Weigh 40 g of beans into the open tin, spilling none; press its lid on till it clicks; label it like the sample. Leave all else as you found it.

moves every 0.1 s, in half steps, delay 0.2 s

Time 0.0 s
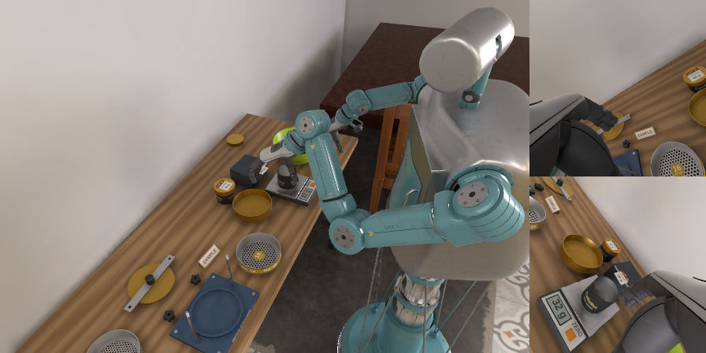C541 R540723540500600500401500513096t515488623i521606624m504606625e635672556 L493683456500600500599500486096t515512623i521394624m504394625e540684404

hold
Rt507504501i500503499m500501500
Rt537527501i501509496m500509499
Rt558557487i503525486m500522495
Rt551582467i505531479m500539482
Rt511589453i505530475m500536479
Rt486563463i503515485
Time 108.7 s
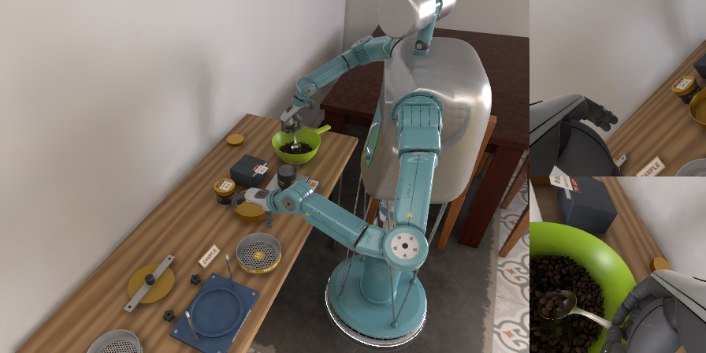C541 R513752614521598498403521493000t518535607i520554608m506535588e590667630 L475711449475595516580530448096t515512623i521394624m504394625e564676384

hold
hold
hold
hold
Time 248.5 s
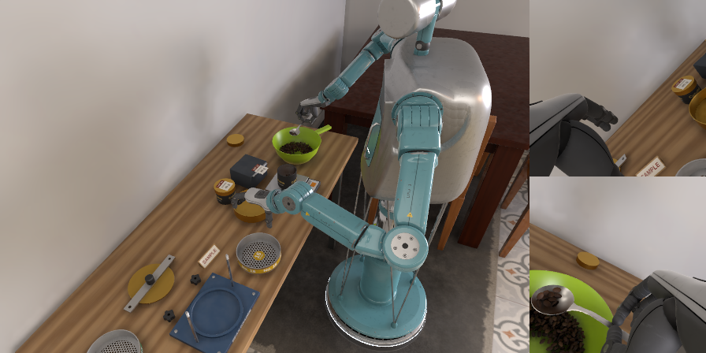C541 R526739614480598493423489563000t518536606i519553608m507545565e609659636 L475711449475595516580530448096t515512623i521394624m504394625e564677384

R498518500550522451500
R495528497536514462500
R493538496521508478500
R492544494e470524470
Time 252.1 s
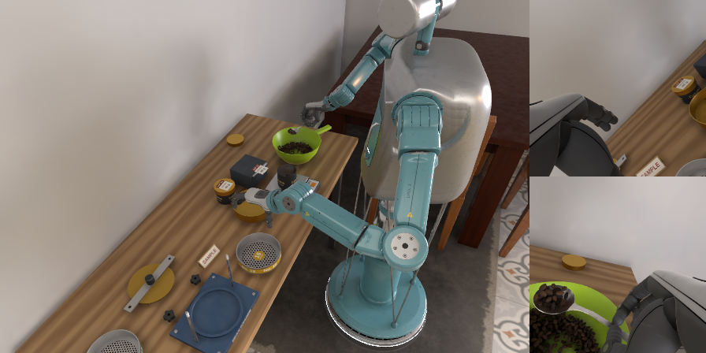C541 R528740609464592484440490580000t518536606i519553608m507545565e611663634 L475711449475595516580530448096t515512623i521394624m504394625e564676384

hold
hold
hold
hold
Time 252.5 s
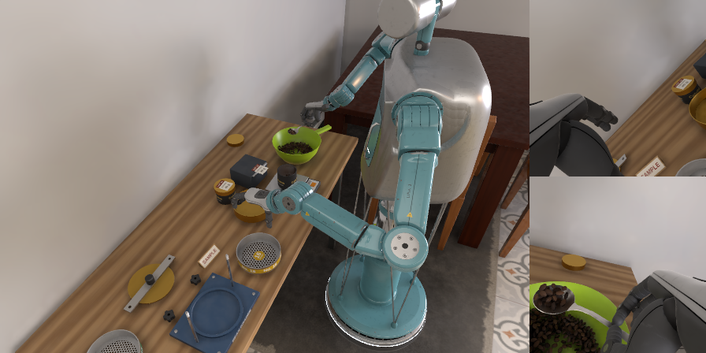C541 R528740609464592484440490580000t518536606i519553608m507545565e611663634 L475711449475595516580530448096t515512623i521394624m504394625e564676384

hold
hold
hold
hold
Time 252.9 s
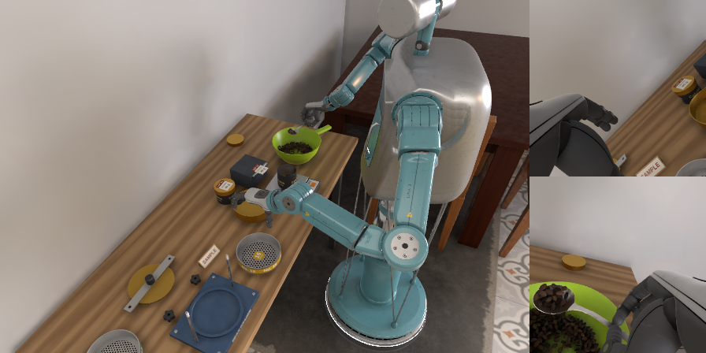C541 R528740609464592484440490580000t518536606i519553608m507545565e611663634 L475711449475595516580530448096t515512623i521394624m504394625e564676384

hold
hold
hold
hold
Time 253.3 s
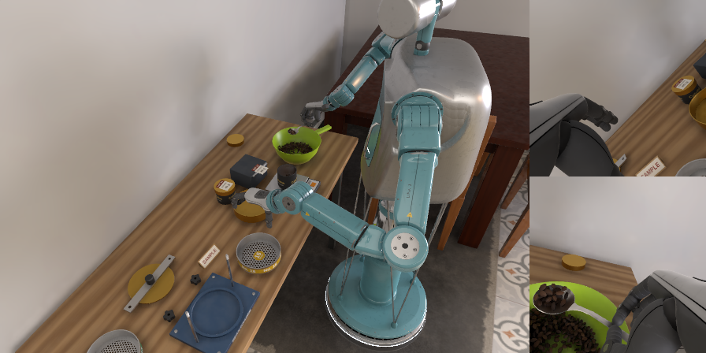C541 R528740609464592484440490580000t518536606i519553608m507545565e611663634 L475711449475595516580530448096t515512623i521394624m504394625e564676384

hold
hold
hold
hold
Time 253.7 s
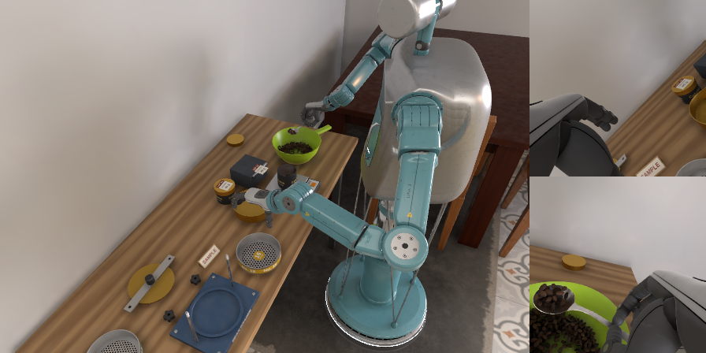C541 R528740609464592484440490580000t518536606i519553608m507545565e611663634 L475711449475595516580530448096t515512623i521394624m504394625e564676384

hold
hold
hold
R497498495500496500500
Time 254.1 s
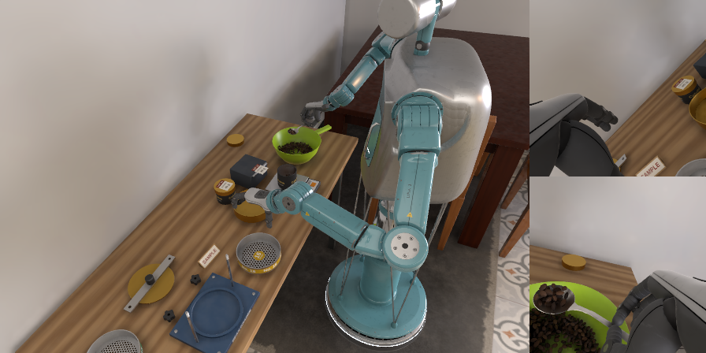C541 R528740609464592484440490580000t518536606i519553608m507545565e611663634 L475711449475595516580530448096t515512623i521394624m504394625e564676384

R493494487500490500500
R484490477498482500500
R477490466498474500500
R467490450498464500500
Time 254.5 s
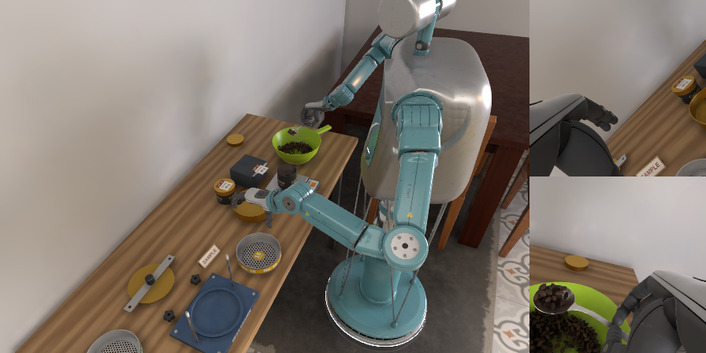C541 R527739607465592482436490576000t518536606i519553608m507545565e611663635 L475711449475595516580530448096t515512623i521394624m504394625e564676384

R460490438498458499500
R451492425498454499500e457512494
R447498418498450500500e446516488
R444504415498448500500
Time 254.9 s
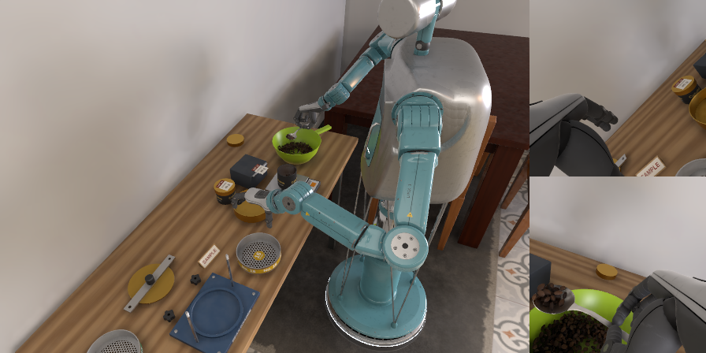C541 R520737595472592472418492557000t518536606i519553608m507545565e605665634 L475711449475595516580530448096t515512623i521394624m504394625e564677384

R444510415498448500500
R450514422498450500500
R454516431498454500500
R464516445498462500500
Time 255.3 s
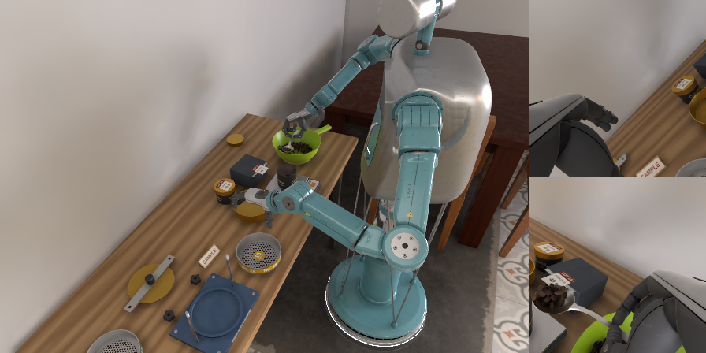C541 R508738576484591462403492522000t518536606i519553608m507545565e591669630 L475711449475595516580530448096t515512623i521394624m504394625e564676384

R471514458500470500500
R483512471500478500500
R490508484500486500500
R497504495
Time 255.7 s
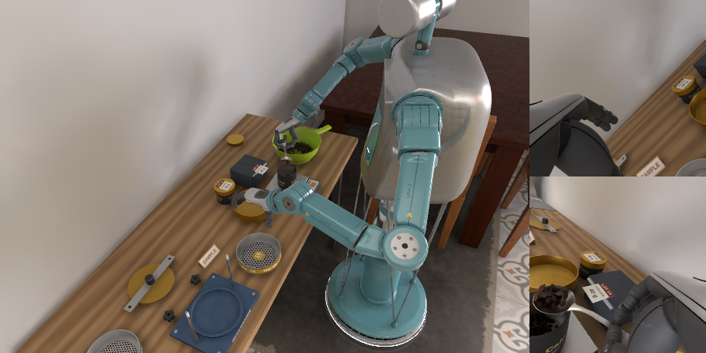C541 R501742565495591459400492495000t518536606i519553608m507545565e578667625 L475711449475595516580530448096t515512623i521394624m504394625e564676384

hold
R500500500
hold
hold
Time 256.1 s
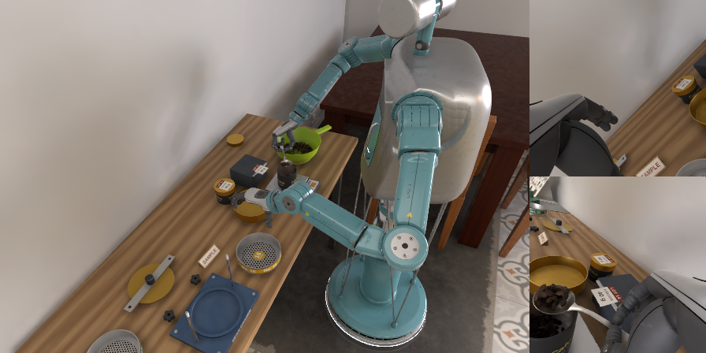C541 R500743564497591459401492491000t518536606i519553608m507545565e576666625 L475711449475595516580530448096t515512623i521394624m504394625e564676384

hold
R498492500516496506500
R496484499537492516500e504506499
R496474491558490527500t501502499i501496497e498514492
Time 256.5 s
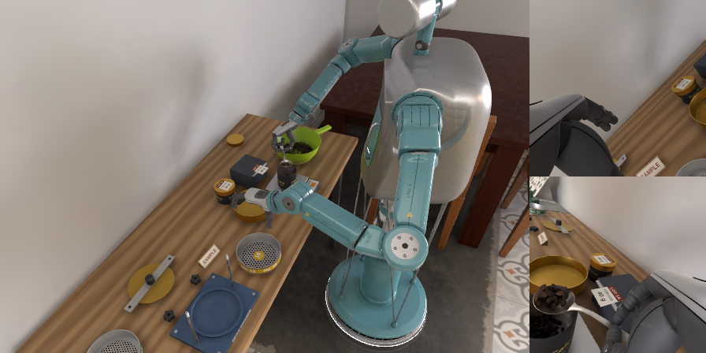C541 R500743564496592460401492491000t518536606i519553608m507545565e576667625 L475711449475595516580530448096t515512623i521394624m504394625e564676384

R496464484573488536500e488520482
R502462475575488539500e477526473
R509466469572490540500e470530462
R513472462569490539500
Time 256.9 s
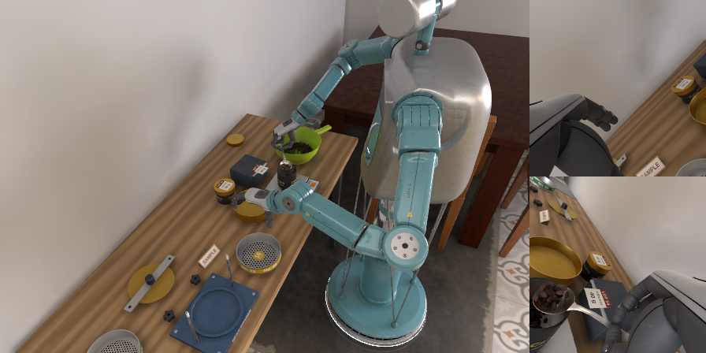C541 R498737563478597503405479476000t519535606i520553608m507545565e574670622 L475711448475595516580530448096t515512623i521394624m504394625e564677384

R518476456567490539500
R524484453565490540500
R528488452563490540500
R531494451564490544500e475546424
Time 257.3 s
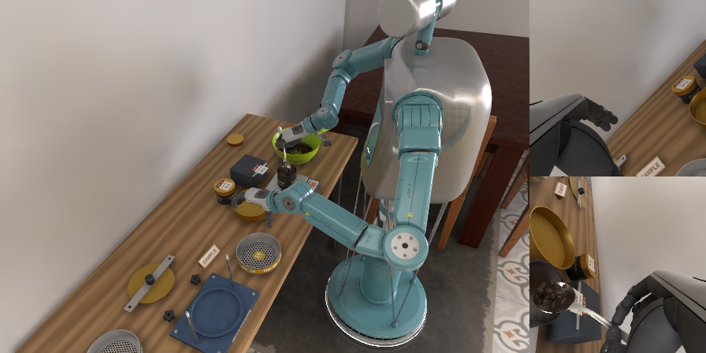C541 R501730556451574545415470456000t519535606i520553608m507545565e567679610 L475711448475595516580530448096t515512623i521394624m504394625e564676384

R535500448567490548500e478546417
R538508445568488549500e503558421
R539514449564488550500e537568431
R538520460556490546500e553562446
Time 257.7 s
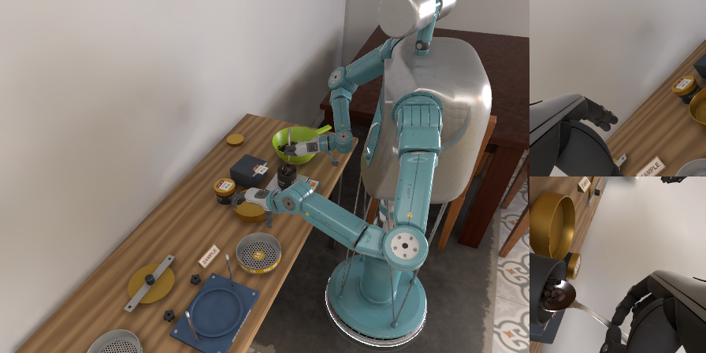C541 R507727546429526566429472435000t519535606i520553608m507545565e564690594 L475711449475595516580530448096t515512623i521394624m504394625e564677384

R530520470546492538500e547548456
R518516481528494524500e531528474
R508508490513496511500e518514488
R501504498505498503500
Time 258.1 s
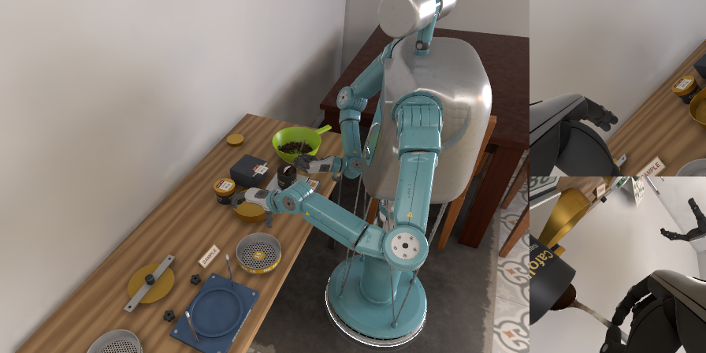C541 R513729538424481563440480422000t519535606i520553607m507545565e572700585 L475711449475595516580530448096t515512623i521394624m504394625e564676384

R500502500
R500500502500500500500
hold
hold
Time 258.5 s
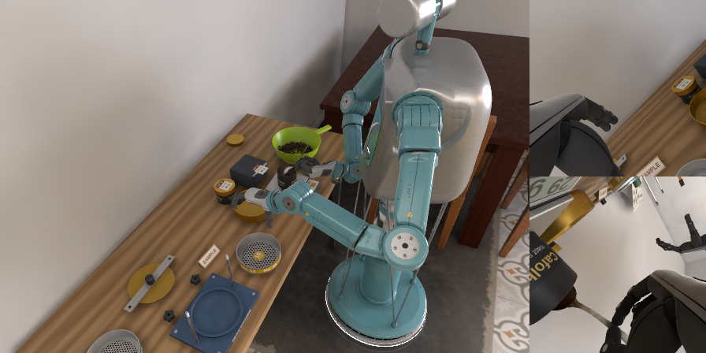C541 R514730537425474560443482420000t519535606i520553607m507545565e574701583 L475711449475595516580530448096t515512623i521394624m504394625e564676384

R497496503495502495500
R480476519469506475500
R460458540441510453500
R452456555426512442500
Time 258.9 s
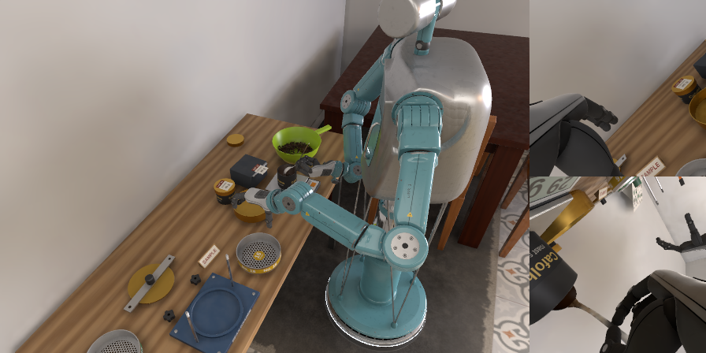C541 R513730538424479562441481422000t519535606i520553607m507545565e574700587 L475711448475595516580530448096t515512623i521394624m504394625e564676384

R453464561424514442500e496452583
R457476562423512445500e499446581
R462488556426512450500e508446574
R478494536451508469500
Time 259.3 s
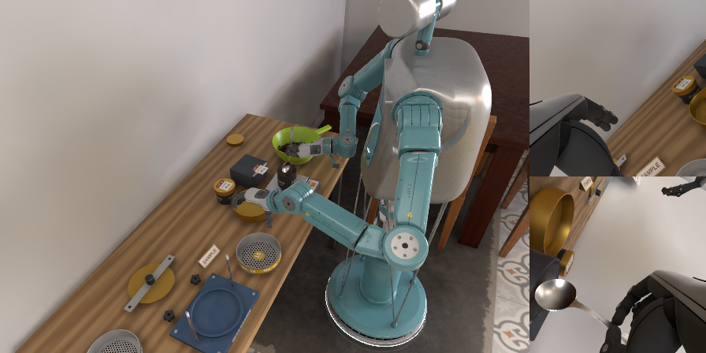C541 R504724550435544562424471442000t519535606i520553607m507545565e574690605 L475711449475595516580530448096t515512623i521394624m504394625e564677384

hold
R500500500498500499500
hold
R501500504500500500500
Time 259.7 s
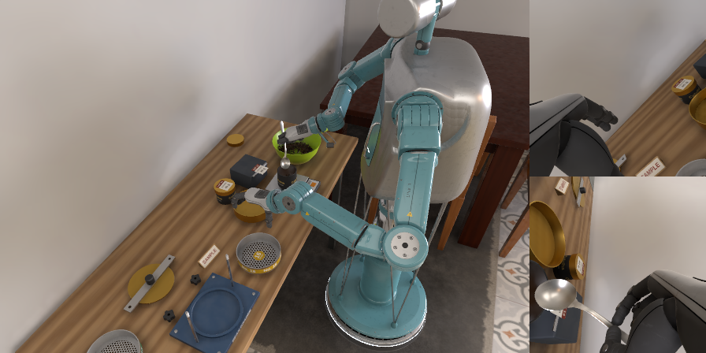C541 R501724556448571548416470454000t519535606i520553607m507545565e575685611 L475711449475595516580530448096t515512623i521394624m504394625e564676384

R502496518497500495500
R504492540491498490500
R504490575488496484500t500503499i499497499
R505490604483494480500
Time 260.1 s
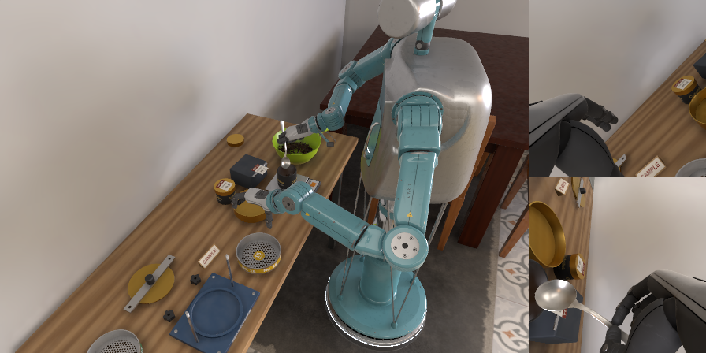C541 R501723557450572547416471455000t519535606i520553607m507545565e576684612 L475711449475595516580530448096t515512623i521394624m504394625e564676384

R506494620480494476500e563410583
R508504628480494476500e564408571
R507514630482494476500
R508518626482494476500
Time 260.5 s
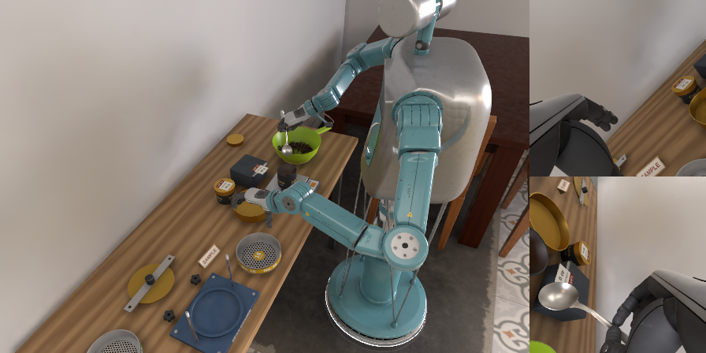C541 R503722580461585534414479454000t519535606i519553608m507545565e590665631 L475711449475595516580530448096t515512623i521394624m504394625e564676384

R506522612482494478500
R505526598483496480500e505448513
R502526578484496483500e489456507
R502520557487498489500e484470502
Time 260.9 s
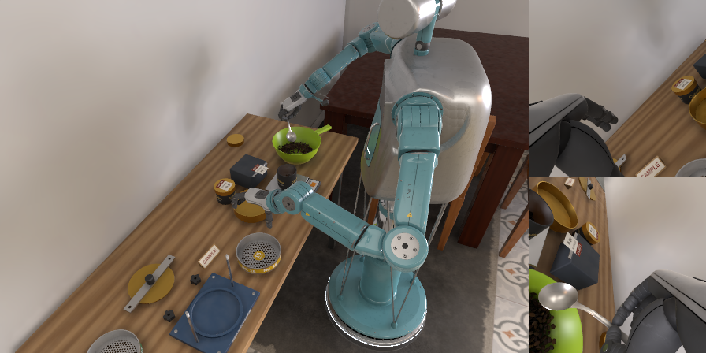C541 R506727605475594521413487453000t519535606i519553608m507545565e597652636 L475711449475595516580530448096t515512623i521394624m504394625e564677384

R500514533492498492500
hold
R500500500500500498500
R502500500
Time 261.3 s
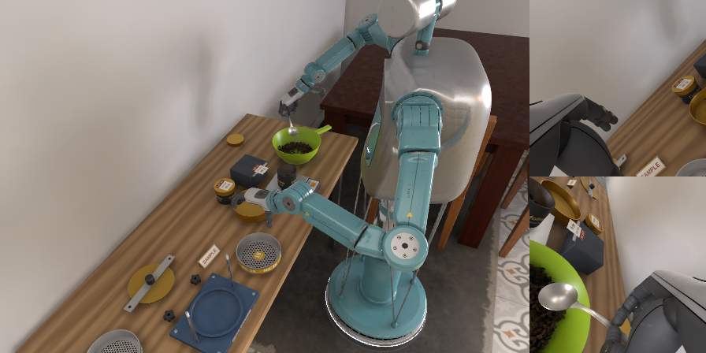C541 R506731616481597513413490452000t519535606i519553608m507545565e594648637 L475711449475595516580530448096t515512623i521394624m504394625e564676384

hold
R507510504511498502500
R515526513526496504500
R523546517536496506500
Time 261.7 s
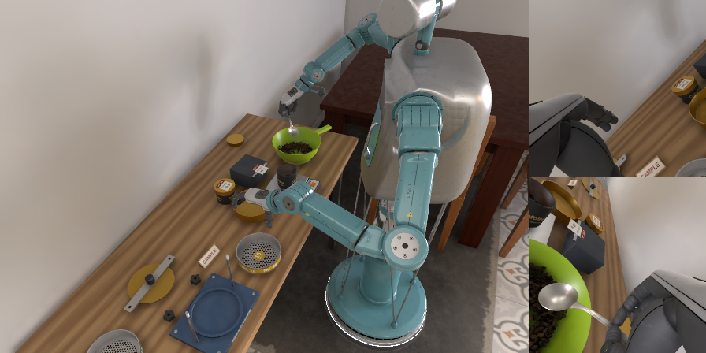C541 R506731616482597514413490452000t519535606i519553608m507545565e595648637 L475711449475595516580530448096t515512623i521394624m504394625e564676384

R523558519541494509500
R519560512533494508500
R511554502518498506500
R505544495
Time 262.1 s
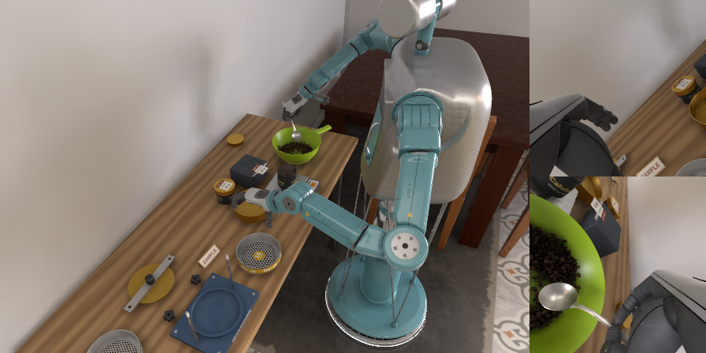C541 R511741620477590537415500447000t519535606i519553608m507545565e598658635 L475711449475595516580530448096t515512623i521394624m504394625e564676384

R504536491502500501500
R508528484500500500500
R513520476498500499500
R516510471495500497500
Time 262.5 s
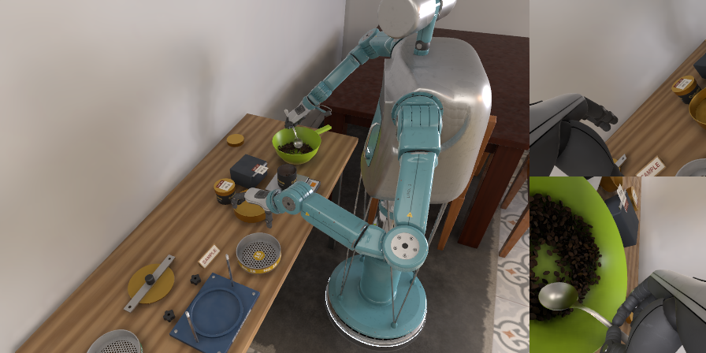C541 R512750619475587542415501447000t519535606i519553608m507545565e598664633 L475711449475595516580530448096t515512623i521394624m504394625e564676384

R517506467493500498500
R517504467493500498500
R517504469495500497500
R514506474490498494500
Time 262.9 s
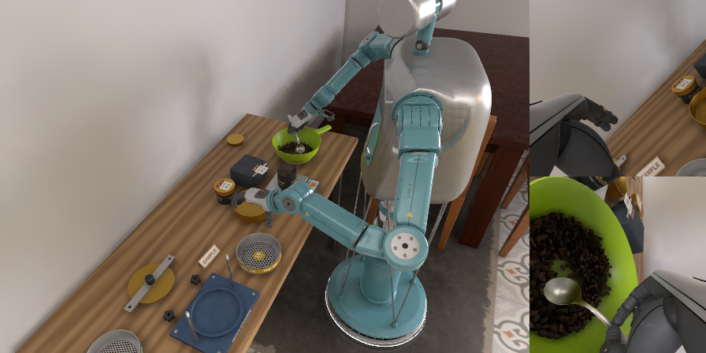C541 R515752614476589539415501447000t519535606i519553608m507545565e599665633 L475711448475595516580530448096t515512623i521394624m504394625e564676384

R510508483484498492500
R504510493478500487500
R501510498473500484500
R496504501472500486500
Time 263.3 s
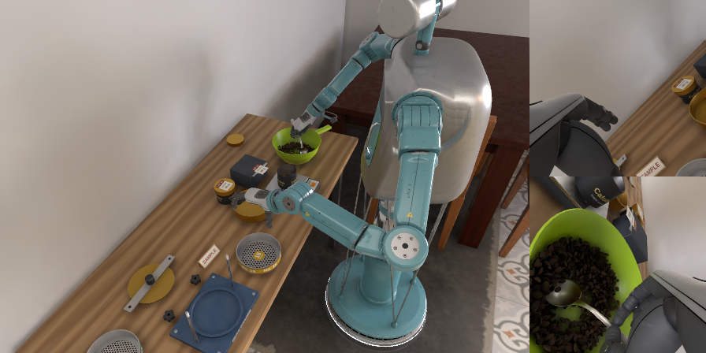C541 R518754608480593532415500447000t519535606i519553608m507545565e599665633 L475711448475595516580530448096t515512623i521394624m504394625e564676384

R496498501474500488500
R499494502479500489500t499503498
R498492500481500490500
R496488507486502491500
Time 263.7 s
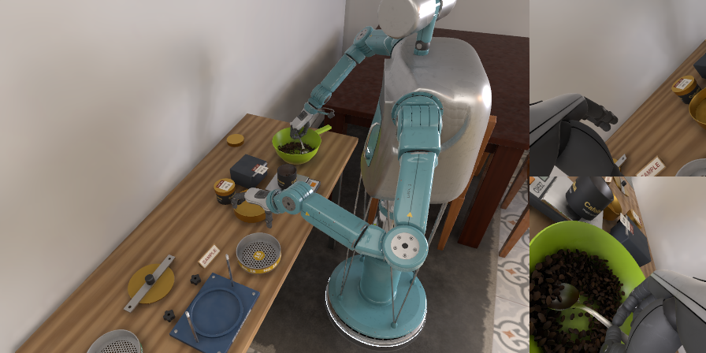C541 R518755607490599511415498447000t519535607i519553608m507545565e588655634 L475711449475595516580530448096t515512623i521394624m504394625e564676384

R495486512488502493500e456458488
R496484507486502491500e478480493
R495482505478500485500e484488494
R487476507471500482500e477490489
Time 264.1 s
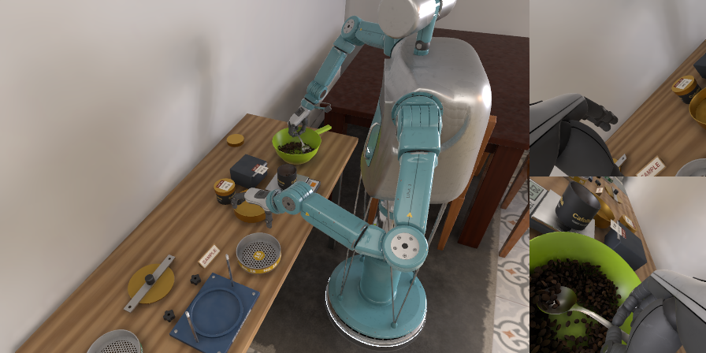C541 R517752608495600500415496448000t518535606i519553608m507545565e578646631 L475711448475595516580530448096t515512623i521394624m504394625e564676384

R482470509471500480500e476494487
R476464510471500482500
R473464515471500484500
R473470515474502486500e477520483
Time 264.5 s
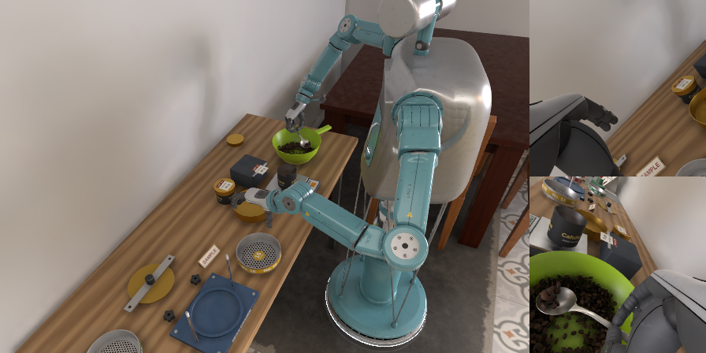C541 R514746609507598480415496448000t518535606i519553608m507545565e572645629 L475711448475595516580530448096t515512623i521394624m504394625e564676384

R479478513481500490500e485526487
R488486509488500493500e492520492
R495492503e495510497
Re498502499
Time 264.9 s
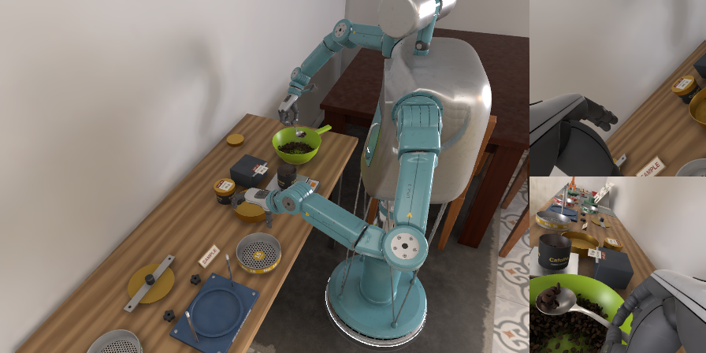C541 R510741611515593465414495449000t518535606i519553608m507545565e569648626 L475711449475595516580530448096t515512623i521394624m504394625e564676384

hold
hold
hold
hold
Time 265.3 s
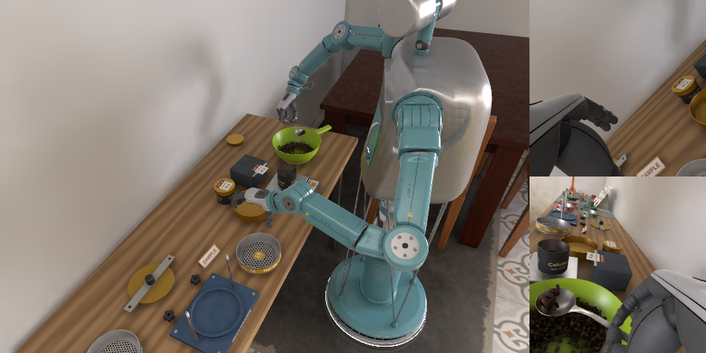C541 R510740611516592463414495449000t518535606i519553608m507545565e568649626 L475711448475595516580530448096t515512623i521394624m504394625e564676384

hold
R500500502498500500500
hold
R494498501508502506500
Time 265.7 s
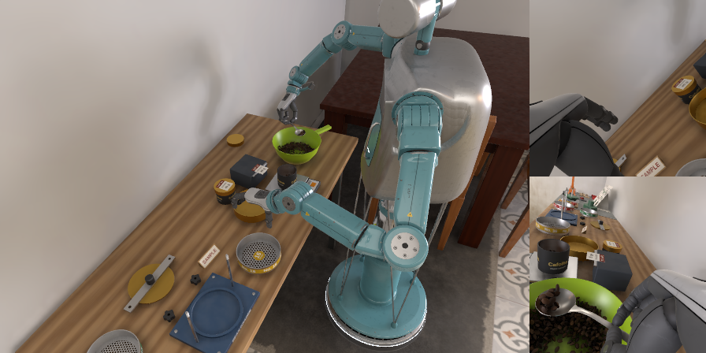C541 R510740611516592463414495449000t518535606i519553608m507545565e568649626 L475711449475595516580530448096t515512623i521394624m504394625e564676384

R490494502522504513500e524472521
R483492506538506522500e538462528
R477490506553506532500
R473492500562508536500
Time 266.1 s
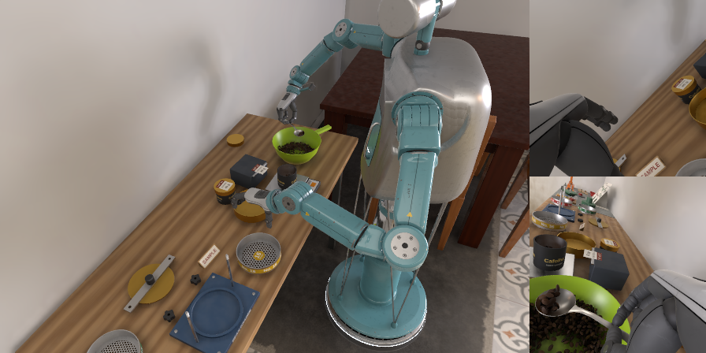C541 R508739612510596473413494450000t518535606i519553608m507545565e573645629 L475711449475595516580530448096t515512623i521394624m504394625e564676384

R476502495567510537500
R482514492559508531500
R487524491545506524500e495532495
R496536491529504516500e501552496
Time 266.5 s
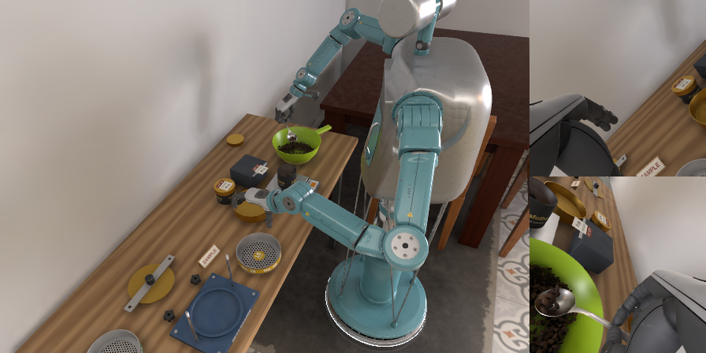C541 R502739614484597518412495453000t518535606i519553608m507545565e575640631 L475711448475595516580530448096t515512623i521394624m504394625e564676384

R502546493514502507500e507558496
R504544493e505550495
R506538490e507542496
R507526486e505530497
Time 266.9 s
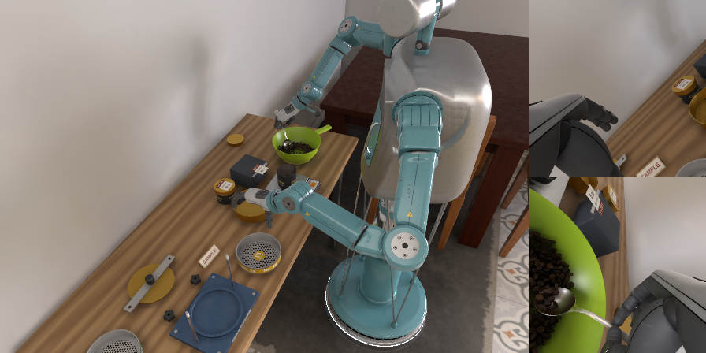C541 R501747613477590536411495454000t518535606i519553608m507545565e575651630 L475711449475595516580530448096t515512623i521394624m504394625e564676384

R510518481496500499500
R510510475493500498500
R512506472493500498500
R512504474495500497500
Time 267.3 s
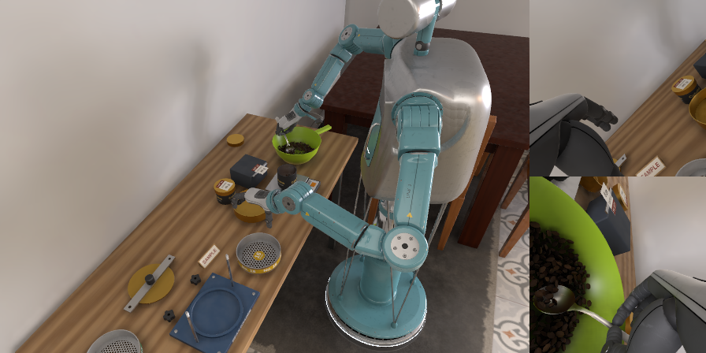C541 R502752609477591534411495454000t518535606i519553608m507545565e576655629 L475711449475595516580530448096t515512623i521394624m504394625e564677384

R512504474495500497500
R509506479488500495500
R507508486484500492500
R503510495477500489500
